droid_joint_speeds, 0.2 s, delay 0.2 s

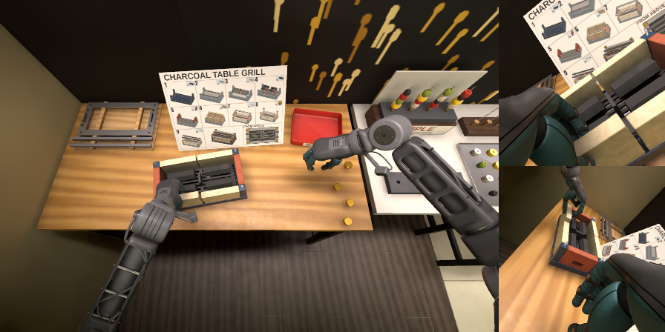R joints 34 50 -43 98 86 -68 -52, 499 -207 192, 0 0 -100, 18 98 0, 20, tips 15 29 124, 24 65 125, 6 64 125, -10 40 66. L joints -14 21 -17 122 -8 -71 38, 425 224 104, 3 2 -100, -98 -19 -3, 17, tips 15 -30 124, 24 -61 125, 6 -62 125, -10 -42 56. Torso joints 724. Base. Head 0 66. Camera 219 0 824, 40 0 -91, 0 -100 0

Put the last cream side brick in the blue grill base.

[0.00, 0.00, 0.00, 0.00, 0.00, 0.00, 0.00, 0.79, 0.000, 0.000, 0.000, 0.000, 0.000, 0.000, 0.000, 0.000, 0.000, 0.000, 0.000, 0.000, 0.01, -0.03, -0.03, -0.10, -0.04, 0.08, 0.02, 0.98, 0.000, 0.000, 0.000, 0.000, 0.000, 0.000, 0.000, 0.000, 0.000, 0.000, 0.000, 0.000, 0.000, 0.000, 0.000, 0.00, 0.00, 0.00]
